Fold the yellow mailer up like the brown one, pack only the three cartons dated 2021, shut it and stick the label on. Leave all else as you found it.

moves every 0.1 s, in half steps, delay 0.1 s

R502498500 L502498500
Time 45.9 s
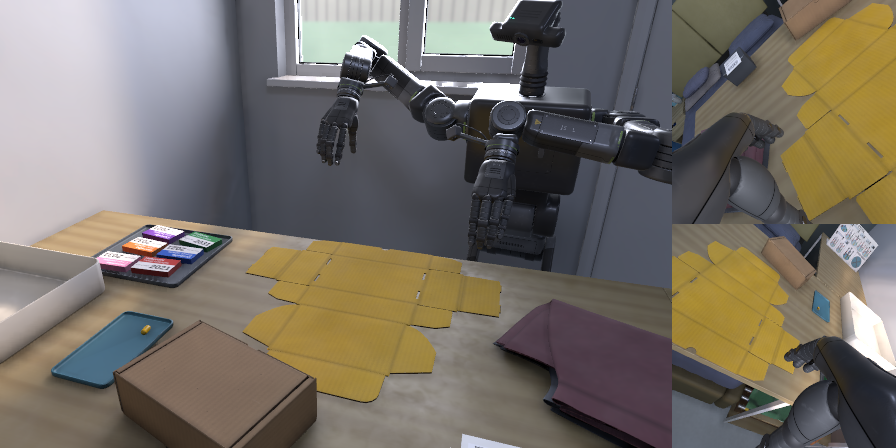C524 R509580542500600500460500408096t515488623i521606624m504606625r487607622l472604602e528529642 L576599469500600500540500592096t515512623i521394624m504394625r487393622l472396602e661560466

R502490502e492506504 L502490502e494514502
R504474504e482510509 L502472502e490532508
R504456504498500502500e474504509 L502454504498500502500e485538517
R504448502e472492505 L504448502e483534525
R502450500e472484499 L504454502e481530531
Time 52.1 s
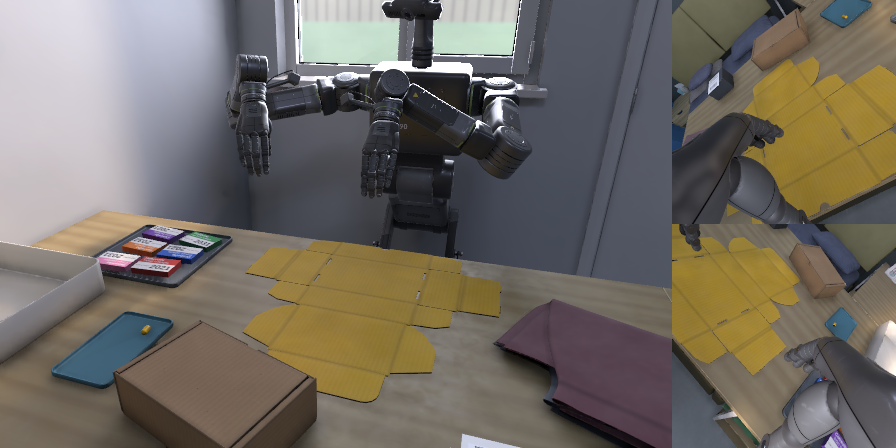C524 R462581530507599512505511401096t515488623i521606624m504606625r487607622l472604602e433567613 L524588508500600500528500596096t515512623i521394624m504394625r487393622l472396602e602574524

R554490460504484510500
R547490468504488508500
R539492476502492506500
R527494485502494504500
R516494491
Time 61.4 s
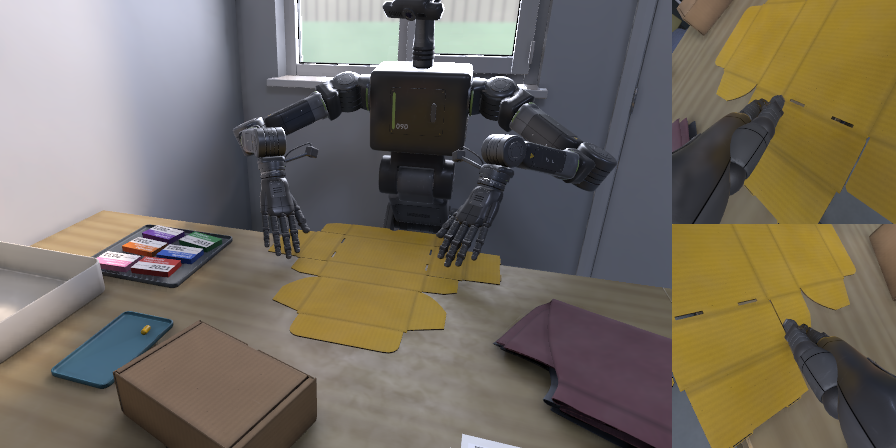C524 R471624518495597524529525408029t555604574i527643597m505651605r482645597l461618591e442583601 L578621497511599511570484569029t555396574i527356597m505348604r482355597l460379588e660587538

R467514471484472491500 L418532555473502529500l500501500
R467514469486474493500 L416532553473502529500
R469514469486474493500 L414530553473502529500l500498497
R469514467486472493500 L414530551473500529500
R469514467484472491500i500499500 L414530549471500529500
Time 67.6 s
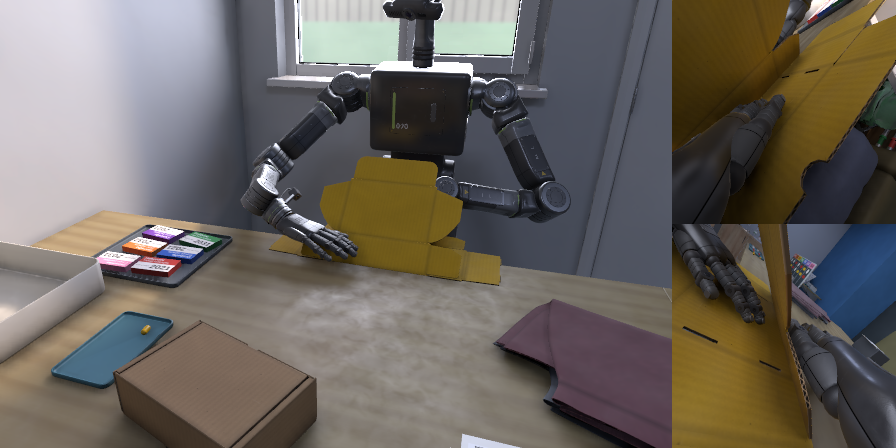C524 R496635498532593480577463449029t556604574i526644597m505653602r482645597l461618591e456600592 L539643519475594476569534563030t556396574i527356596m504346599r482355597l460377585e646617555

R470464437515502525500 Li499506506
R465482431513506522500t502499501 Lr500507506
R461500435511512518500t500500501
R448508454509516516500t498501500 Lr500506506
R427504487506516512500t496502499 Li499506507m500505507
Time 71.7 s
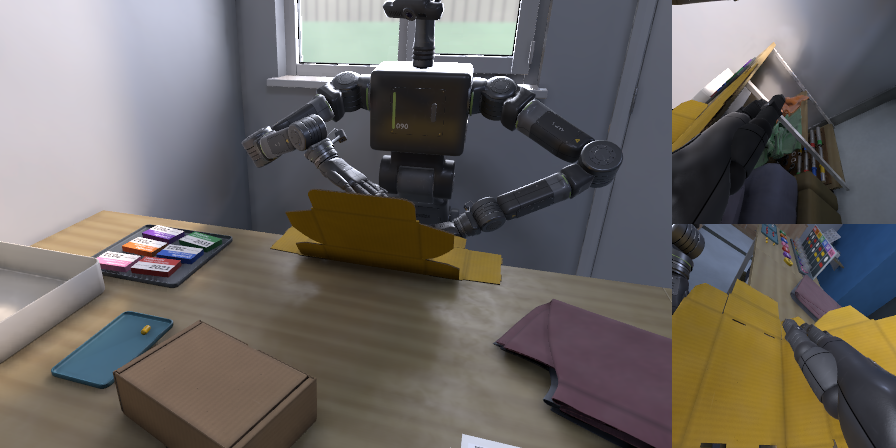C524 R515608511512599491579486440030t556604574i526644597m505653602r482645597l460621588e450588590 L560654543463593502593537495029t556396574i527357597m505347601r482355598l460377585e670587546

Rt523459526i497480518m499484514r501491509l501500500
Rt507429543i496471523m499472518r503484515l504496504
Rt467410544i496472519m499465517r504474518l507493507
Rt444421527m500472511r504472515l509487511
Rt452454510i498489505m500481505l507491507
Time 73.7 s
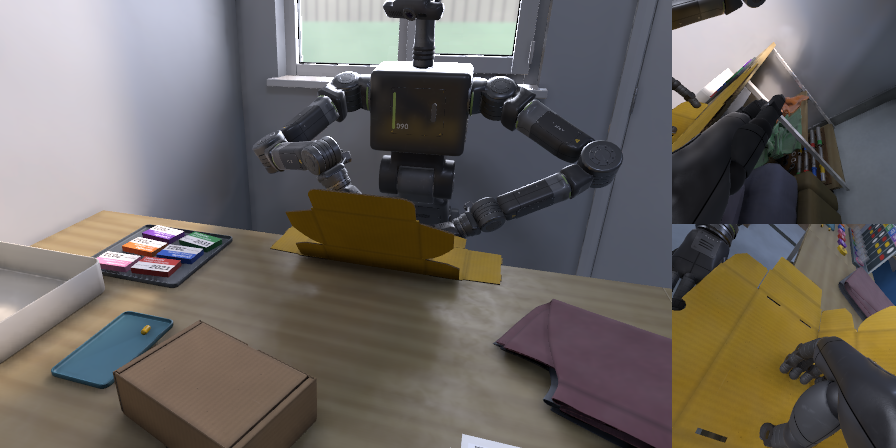C524 R518624508496600502591505459062t515509624i521586625m504586625r488586622l472588609e460589579 L560654543463593502593537495029t556396574i527357597m505347601r482355598l460377585e670587546

R500522502e500504502
R500524502
R498530502
R498536504i500502500
R496536504m500503501
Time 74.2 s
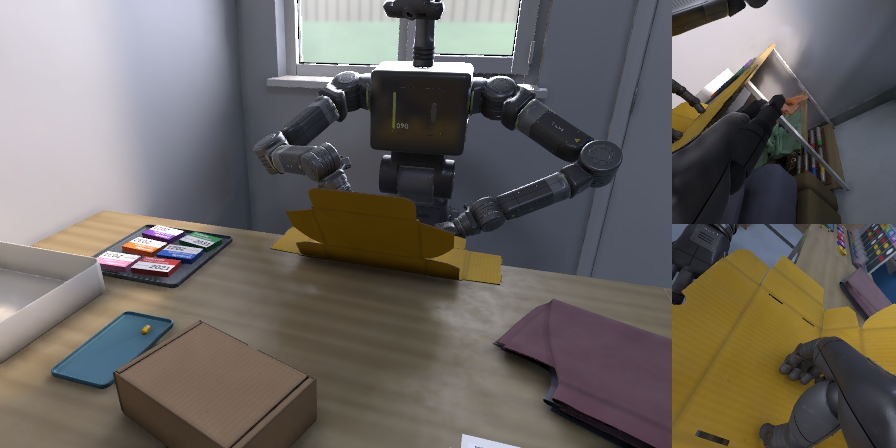C524 R519627507498600500591502459060t515509624i521583625m504583624r488586622l472588609e460590580 L560654544463593502593537495029t556396574i527357597m505347601r482355598l460377585e670587546

Ri500504501m500504501
Ri500505501m500505501
Rm500506502
Ri500506502 L500498498
Rt500499500m499507502 L499480514500498500500e513508518
Ri500507501 L499454534500496500500e525518535
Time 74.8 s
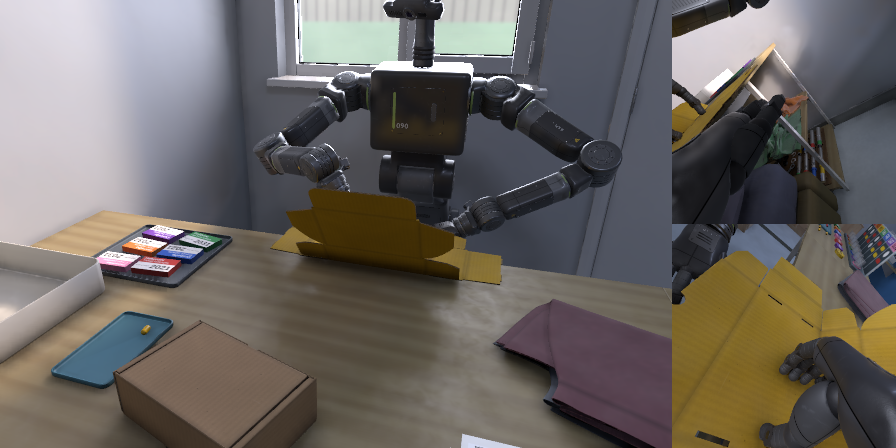C524 R519627507499600500591501459060t515509624i521583625m504583625r488586622l472588609e460591581 L560654544463593502593537495029t556396574i527357597m505347601r482355598l460377585e670587546

L499432530e527510533
Ri500508500m499506501 L498418506498498498500e518488511
L493410472498498492500
Rm500506501 L488412448499500484500
Ri501508500 L486426441501494478500
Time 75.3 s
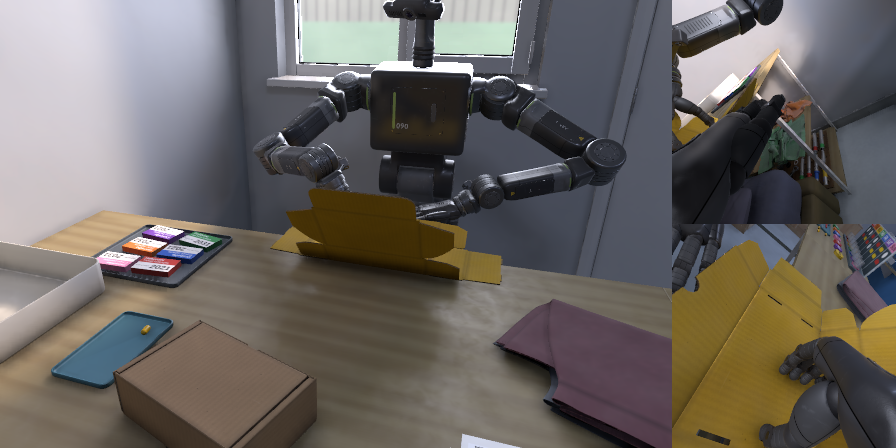C524 R519627507500600499591500459062t515508624i521584626m504585625r488586622l472588609e459591581 L559637546466594501594534497029t556396574i527357597m505347601r482355598l461378587e673585548

Ri501509500 L482444443501482476500
L480462447501472476500
L478474447501468478500
Ri500509500 L480486447501474476500l496497496
L484502449503486476500l495497496
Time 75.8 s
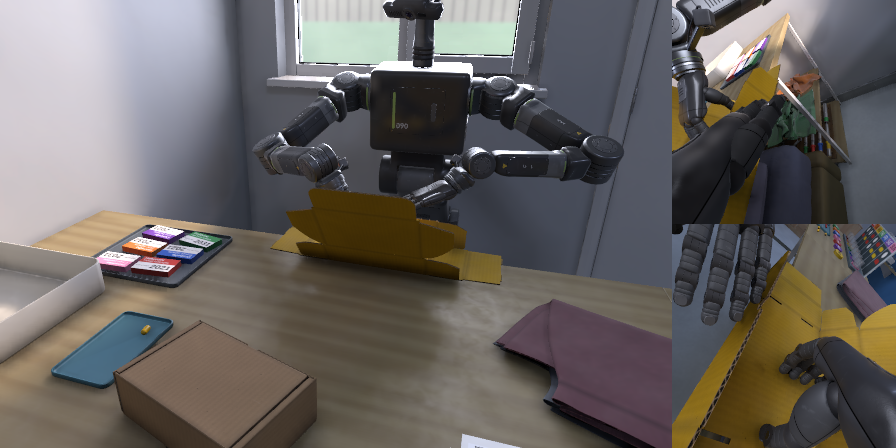C524 R518627507500600499591500459063t515508624i521584625m504586625r488586622l472588609e459591581 L556626535484599499598516511029t556396574i527357597m505347601r482355598l464379587e665583540

L488512456503494478500l495498496
Ri500509500 L495518466503498484500r499499499l495499498
L504508492504504494500r497499499
Ri500510500 L515494521502510506500r496499498l500500501
L524490541500520510500r495501500l501501502
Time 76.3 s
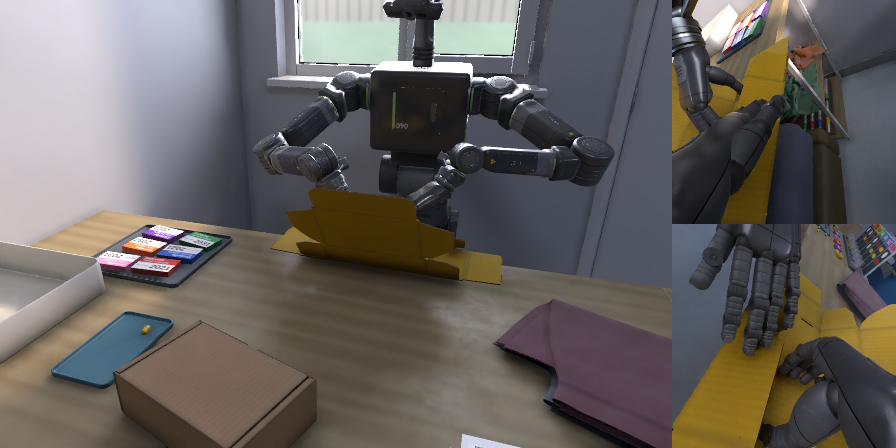C524 R519627507500600499591500459063t515508624i521584625m504586625r488586622l472588609e459591581 L554627528497600499599503516029t556396574i527357597m505347601r485354596l458375583e657582534

L534496549500530508500r498500499l502502502
L556498542502524500500r500499498l502502503
L583488531504508492500r501498497l501502502
Ri500510499 L607484520503492486500
Rm499504502 L615480514503486486500r500498497
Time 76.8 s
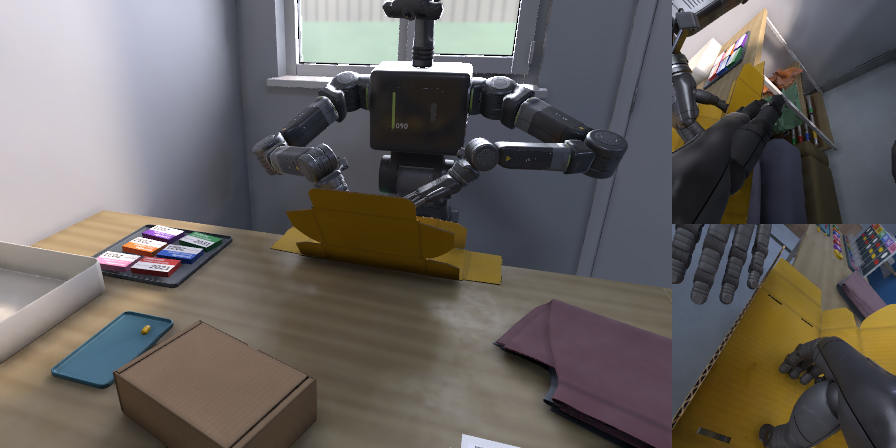C524 R518627507500600499591500459063t515508624i521585626m504586625r488586622l472588609e459591581 L565624538494600499600506500029t556396574i527357597m505347601r482357600l461377585e670578541

Ri500511499 L612488502503484484500l499500499
L610496488503484482500
Rt500501500 L605504476503486480500l500499499
Ri500505500 L603508472503486480500r500497497
Rt500505500i500498500m500501501 L579506475503488484500
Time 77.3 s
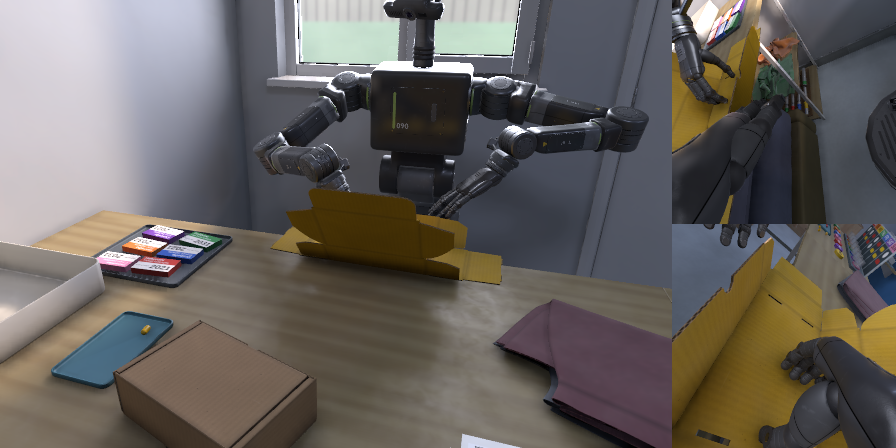C524 R519627507499600499591500459067t515506624i521591625m504585625r488586622l472588609e459591581 L595622538509600501599491514029t556396574i527357597m505347601r482358601l460377585e690564561

Rt500510500i500494501m500499501 Lr500497496
Rt501514500i500491501m500497501 L510500492r500498497
Rt501513500m500498501 L498500496r500499499
Rt501507500m500500501 Lr500501500
Rt500502500m500501500 Lr500501501
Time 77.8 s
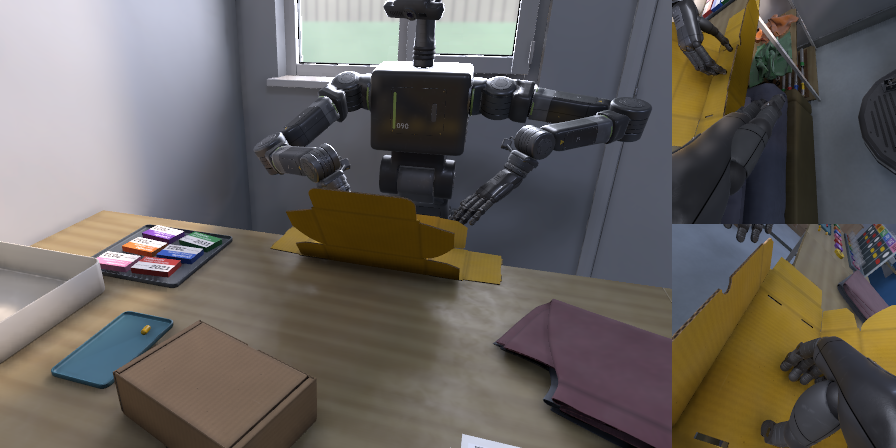C524 R519627507499600499591501459058t515513624i521589625m504583625r488586622l472588609e460591581 L604622535514599502597486518029t556396574i527357597m505347601r482354596l460377585e692562564

Rt500499500i500494500m500502500 L496500498
Rt500498500i500495500 L494500496
Rt500497500i500496500 L494502496
Rt500496500 L494502496
Rm500503501
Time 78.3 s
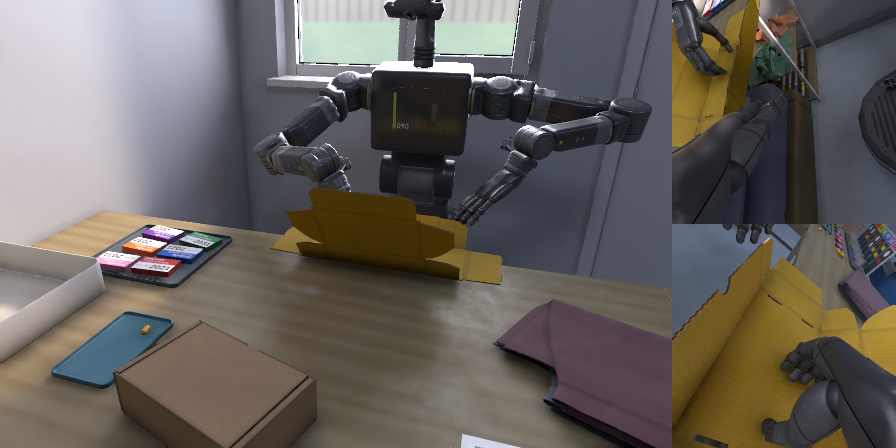C524 R520627507499600500591501459057t515514624i521588625m504582624r488586622l472588609e460590580 L603623535514599502597486518029t556396574i527357597m505347601r482355597l460377585e692563563

hold
Rt500496500
Ri500497501 L496500496
L487502478500494500500
L478504459500486500500e483510471
L474494439500490500500e474510459
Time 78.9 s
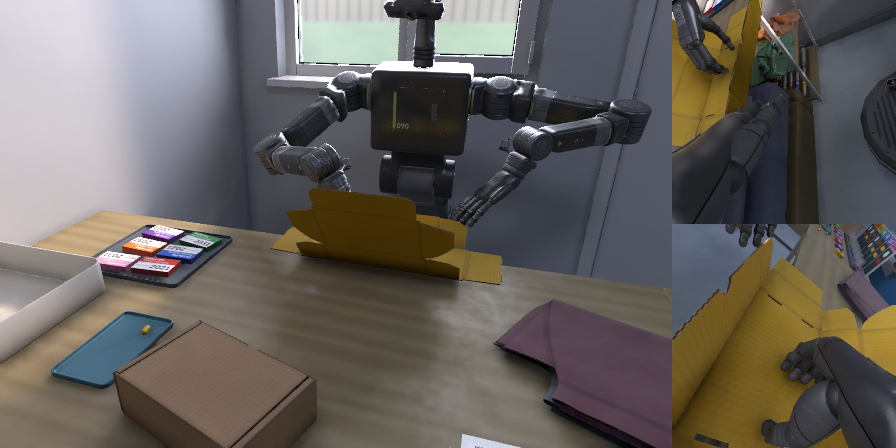C524 R519627507499600500591501459059t515512624i521589625m504583624r488586622l472588609e460591581 L602623533513599503597486520029t556396574i527357597m505347601r482355597l460377585e691563562

L477480427500500500500
L479470417500514500500
L477470415500522500500
L461474421500530500500
L447482434500534500500m499500500
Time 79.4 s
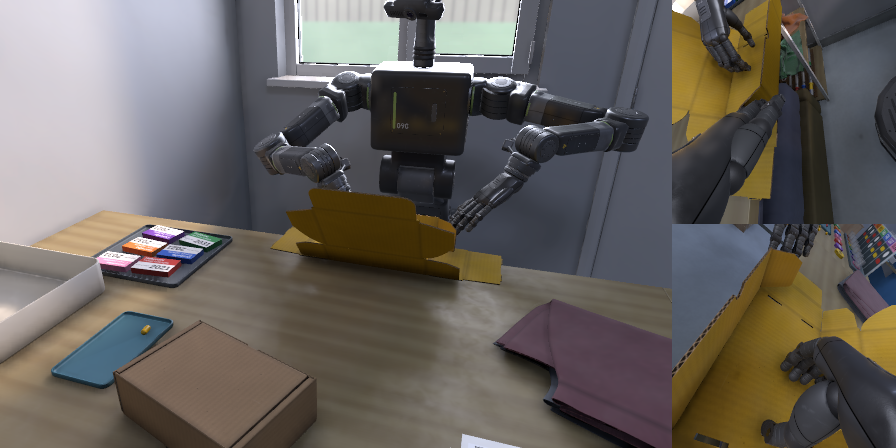C524 R520627507499600500591501459059t515512624i521589625m504583624r488586622l472588609e460591581 L597618515514599502598486513029t556396574i527357597m506348603r483355598l460377585e683566551

L434494447500532500500m498499500
L430504453500528500500m498499499
L433506477500522498500m499498498
L444506504498516494500m500499499
L459502524498508492500i500498498e471496479
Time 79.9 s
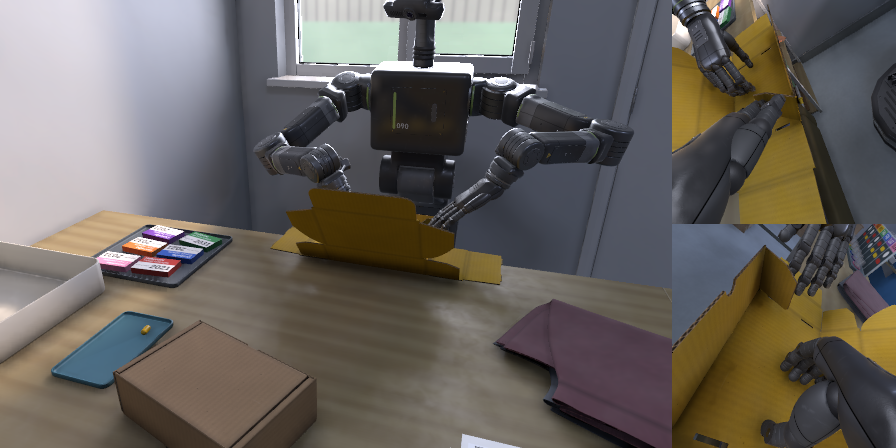C524 R519627507499600500591501459059t515512624i521588625m504583624r488586622l472588609e460591581 L582617505514599499598486489029t556396574i526358598m504347602r482355597l460377585e666571536

L475500527498502492500
L514498497500498496500
L553496462500494502500i501499499
L580494435500492506500i501499499
L583494433500490506500i501501500
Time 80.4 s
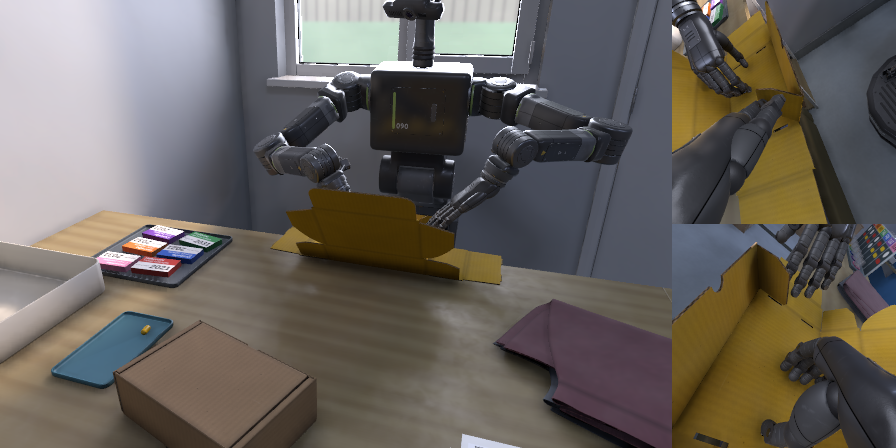C524 R519627507499600500591501459059t515512624i521589625m504583624r488586622l472588609e460591581 L584617503517599498598483489030t556396574i527355596m504346602r482355597l460377585e665570535

L575490431502486504500i500501501
L565484429500482504500
L551474430500476502500
L541472432500472500500e502482498
L524478453500480498500
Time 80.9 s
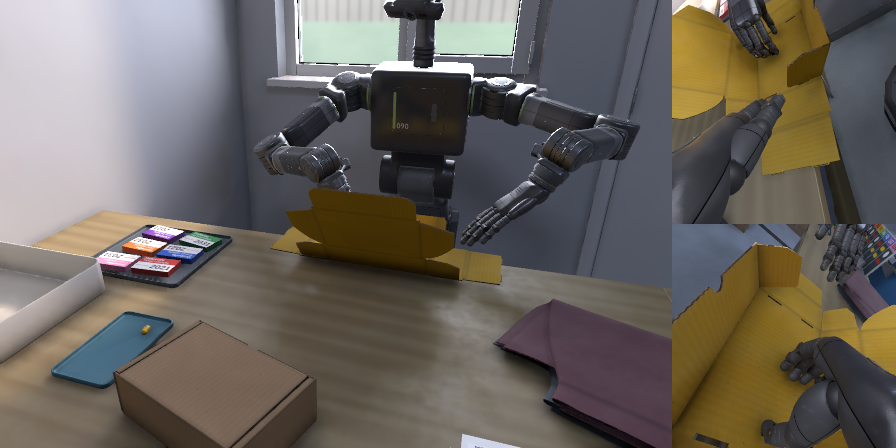C524 R519627507499600500591501459059t515512624i521588625m504583624r488586622l472588609e460591581 L601613487513599501599487504030t556396574i527356596m504346602r482355597l460377585e671568539

hold
L498500496500498500500
L496500500
hold
L494508488500498498500
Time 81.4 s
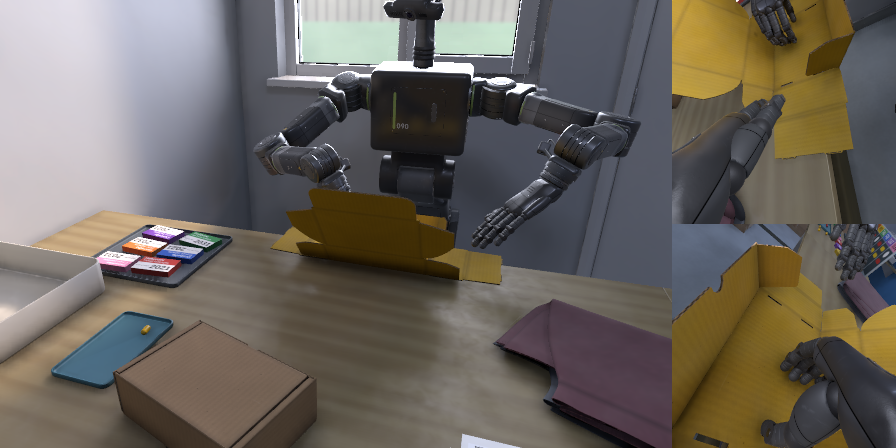C524 R519627507499600500591501459059t515512624i521588625m504583624r488586622l472588609e460591581 L603611482513599502599487511030t556396574i527356596m504346602r482355597l460377585e671566538

L483526463500492498500
L474542443500486500500
L471548433500484500500
L469548431500484500500
L469546431500484500500
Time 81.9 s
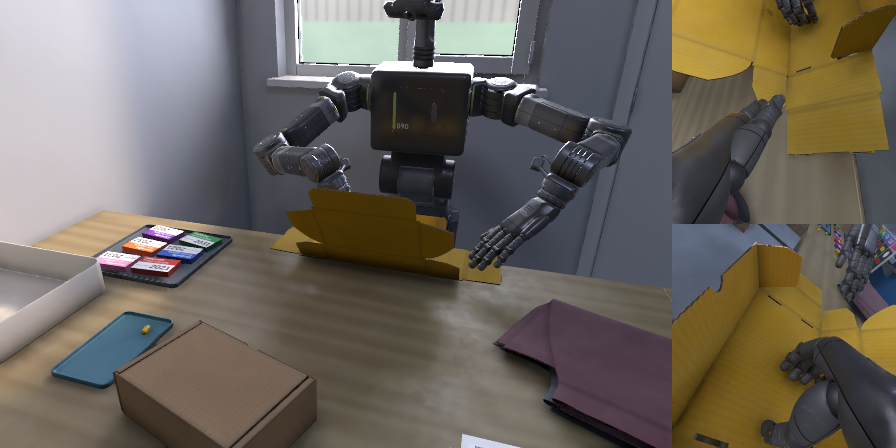C524 R519627507499600500591501459059t515512624i521588625m504583624r488586622l472588609e460591581 L599619472513599503597486520030t556396574i527356596m504346602r482355597l460377585e664569534

L464542445498492500500
L457534474498512498500
L454520502498528500500
L463502521498536500500e478498491
L479482533498536500500
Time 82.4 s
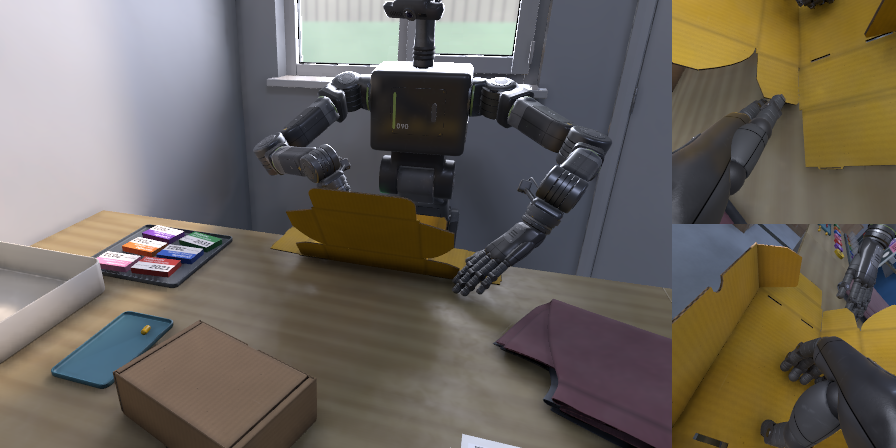C524 R519627507499600500591501459059t515512624i521588625m504583624r488586622l472588609e460591581 L590627464513599502598486513030t556396574i527356596m504346602r482355597l460377585e649574527

L492466540500536500500
L496460544502532500500
L488458547500530500500i501500500
L478466551500526500500
L468476555500522500500
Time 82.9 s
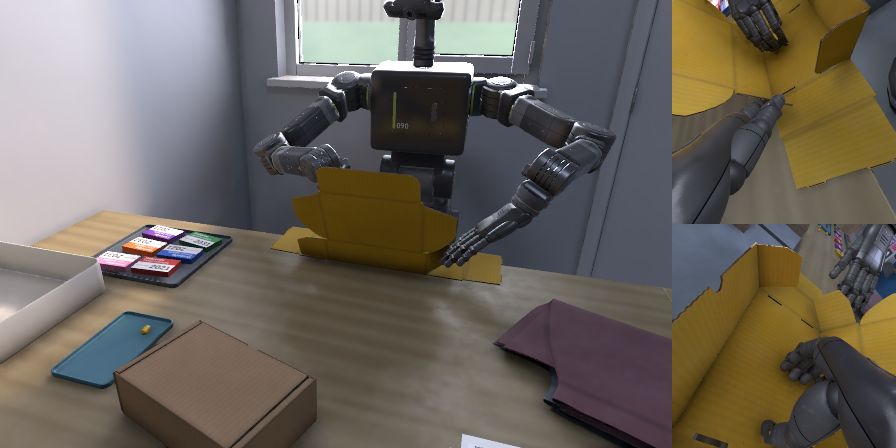C524 R519627507499600500591501459059t515512624i521588625m504583624r488586622l472588609e460590581 L587619474514599497598486486029t556396574i526357598m504346602r482355597l460377585e651571528

L462488554502516500500
L456502548502512500500
L451512534502510500500m502499498
L453514516
L464510499500504500500m501499498e476498489
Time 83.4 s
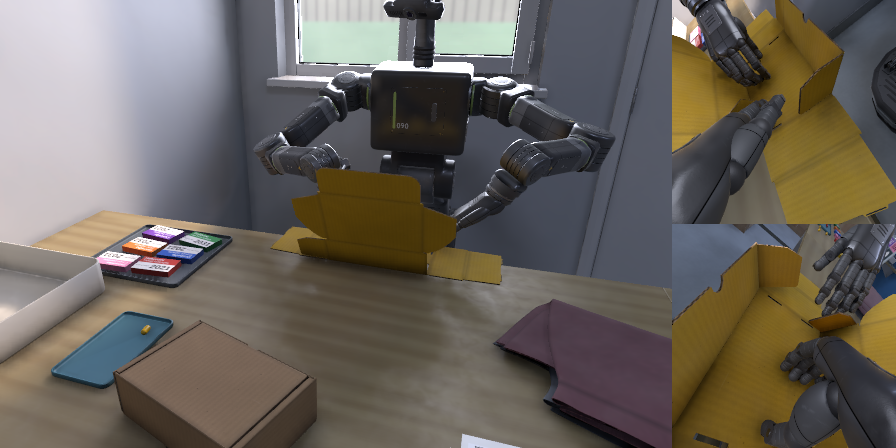C524 R519627507499600500591501459059t515512624i521588625m504583624r488586622l472588609e460590581 L576619486513599496596486474029t556396574i527356597m505347602r482355598l460377585e650572527

hold
L494500496m499500500
L498500500
hold
hold
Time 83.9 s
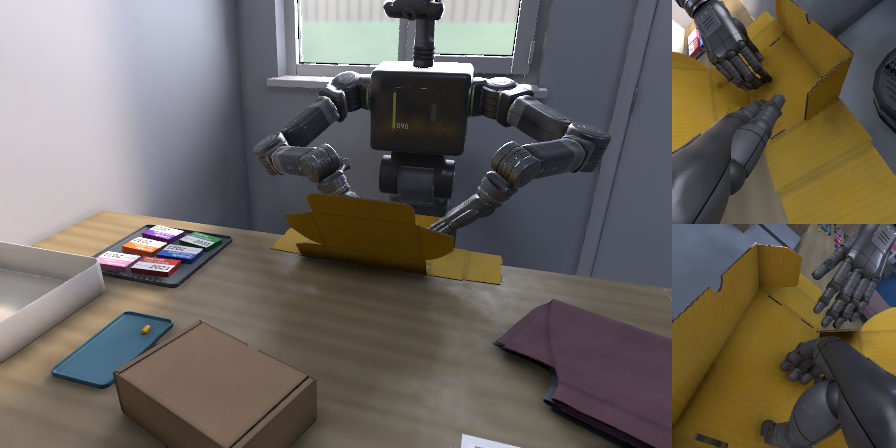C524 R519627507499600500591501459059t515512624i521588625m504583624r488586622l472588609e460591581 L574620485513599496595487473030t556396574i527356597m504347602r482355598l460377585e648571526

hold
hold
L500500500
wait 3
L536498499500496500500
L576498499500490502500
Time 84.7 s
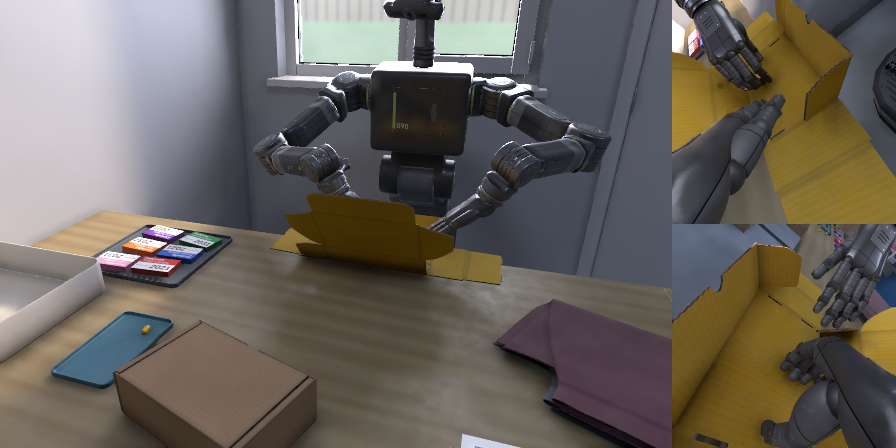C524 R519627507499600500591501459059t515512624i521589625m504583624r488586622l472588609e460591581 L574619485513599496595487473030t556396574i527356597m504347602r482355597l460377585e650571527

L606506502502484504500r500500499
L610516508502484508500r500500499
L611520512502482510500r500500501
L603522520502482512500r500500501
L580524549503478514500e589488577
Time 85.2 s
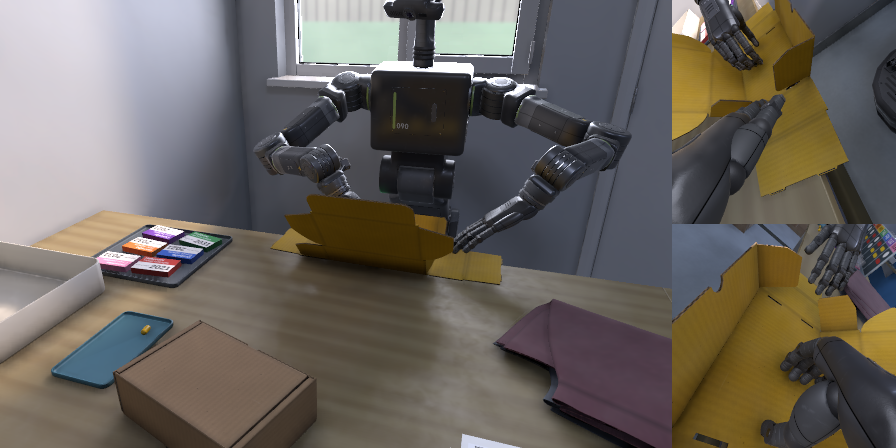C524 R519627507499600500591501459059t515512624i521589625m504583624r488586622l472588609e460591581 L597622487508600498598492484030t556396574i527356597m504347602r482355597l460377585e667572537

L553528578501476516500
L528526599501476518500r500501500
L516526607501476520500r500501500
L510526610501476520500r500501500
L506530606499476520500r500496495
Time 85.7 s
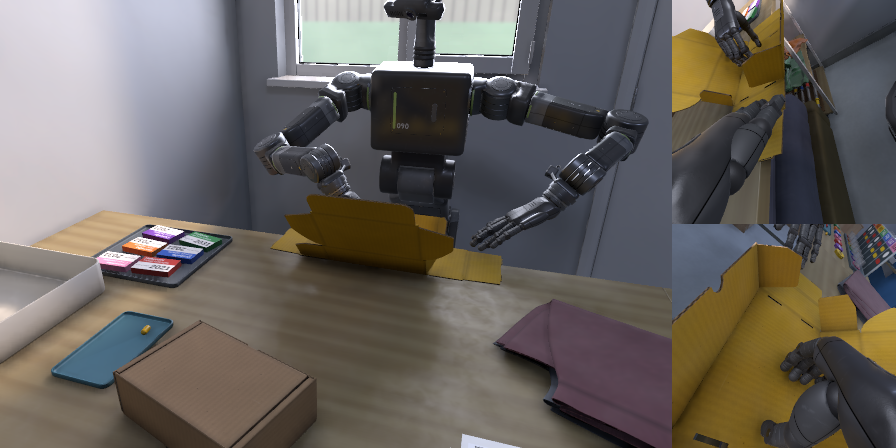C524 R520627507499600500591501459059t515512624i521588625m504583624r488586622l472588609e460591581 L610628506494600499600506504030t556396574i527356597m504347602r483359603l460377585e688568559

L492546592499476524500
L481564573497478526500
L472574543497480526500r499496495
L467572521495484522500
L468564507495486518500
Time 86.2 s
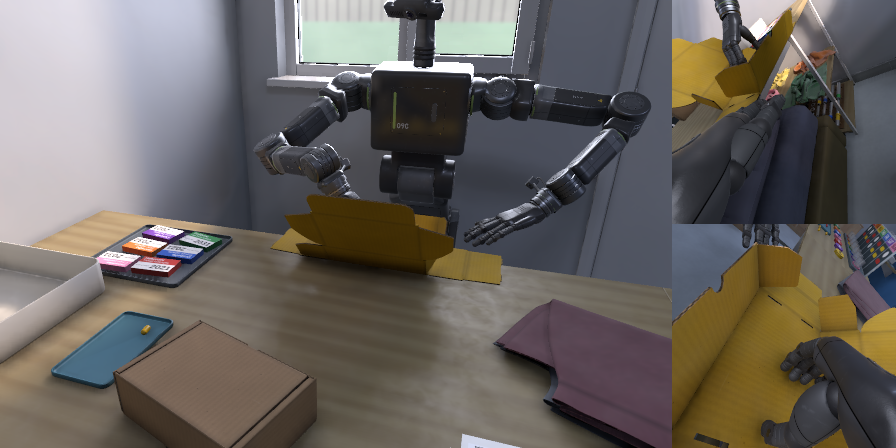C524 R519627507499600499591501459059t515512624i521589625m504583624r488586622l472588609e460591581 L607640527475597494594526522030t556396574i527356597m504347602r483359602l460377585e696562572

L480540503496492510500
L492516498
hold
hold
hold
hold
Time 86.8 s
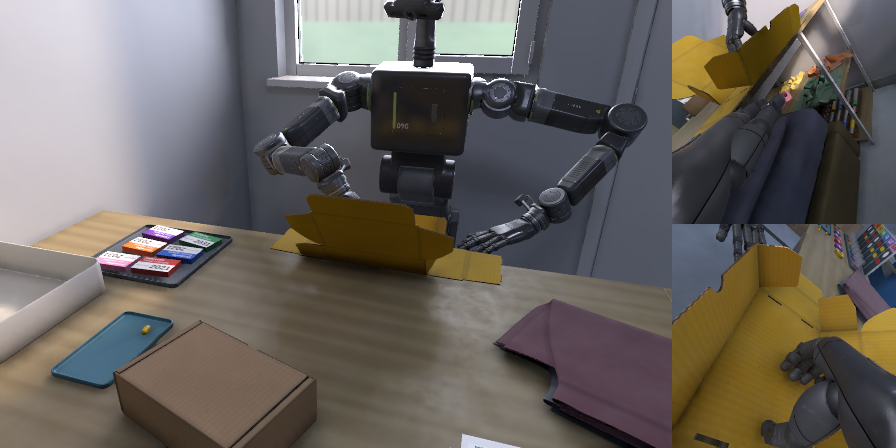C524 R519627507499600500591501459059t515512624i521589625m504583624r488586622l472588609e460591581 L603649528467594490590534527030t556396574i527356597m504347602r483358602l460377585e694568571

hold
hold
L496498496
hold
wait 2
L489502480500500502500
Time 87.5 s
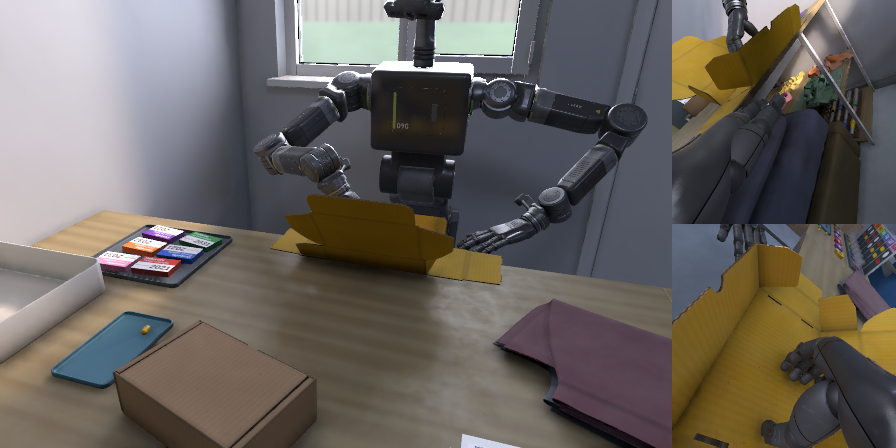C524 R519627507499600500591501459059t515512624i521589625m504583624r488586622l472588609e460591581 L603649527467594490590534527030t556396574i527356597m504347602r483358602l460377585e694568571

L481502463500498502500
L474500451500498502500
L476492453500498502500e485510471
L487476464
L497458474
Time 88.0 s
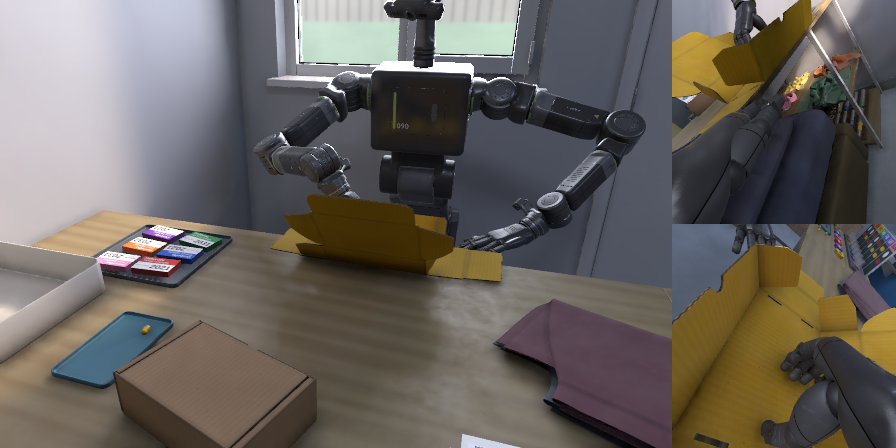C524 R519627507499600500591501459059t515512624i521589625m504583624r488586622l472588609e460591581 L599648519466593490589536528030t556396574i527356597m504347602r483358602l461377585e692572566

L497444474500504496500m500500501
L491438464502510494500m499499499
L478438457504514490500m499498498
L470442453504516488500
L464444453503518486500i498498498m500499499
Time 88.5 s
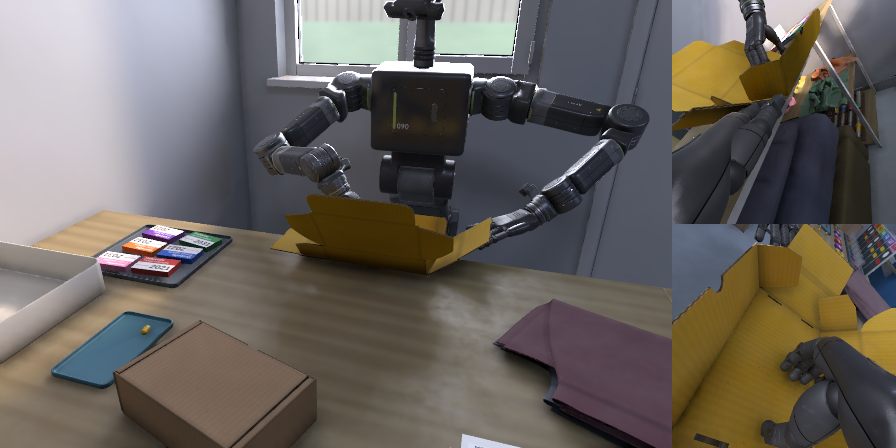C524 R519627507499600499591501459059t515512624i521588625m504583624r488586622l472588609e460591581 L597635511470595493592531522028t556396574i528359600m504347603r483358602l461377585e691567563

L460450458503520486500i498498497
L459458464502520488500
L461466472502522490500i499498497m501498498
L473480483i500497497m501498497
Li501499499m501498497
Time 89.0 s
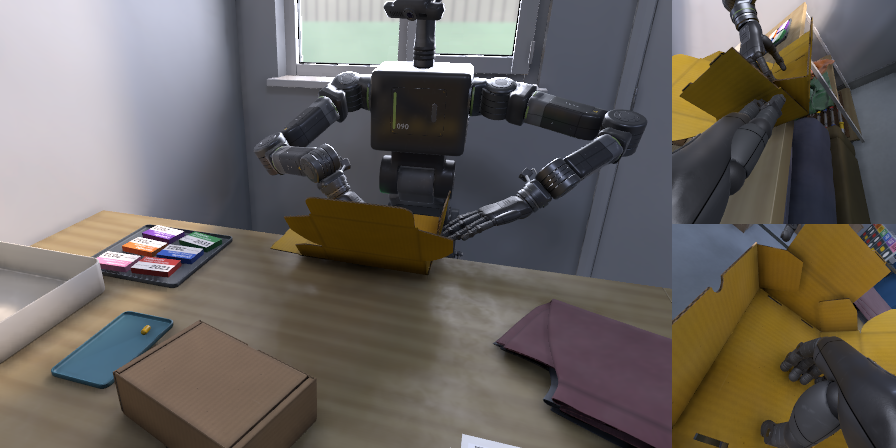C524 R519627507499600500591501459059t515512624i521588625m504583624r488586622l472588609e460591581 L589624503479598499598521506029t556396574i526356596m504348605r482358602l461377585e681568549

L496500498500502500500i501500500m500499498
Li501501501m500497496
hold
Lm501496495
L516508497500496502500
L550522498500488506500m501496496
